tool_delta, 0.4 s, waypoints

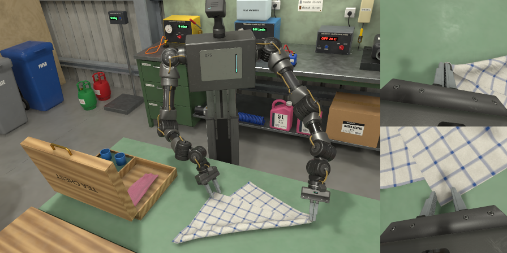R 21 1085 1128, 33 85 -41, -78 0 -63, 36. L 416 1056 915, -22 78 -58, -94 0 35, 2. Base. Camera 1102, -5 52 85, 100 9 0

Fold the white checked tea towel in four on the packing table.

R496502500500499500485 L500500501500500500498
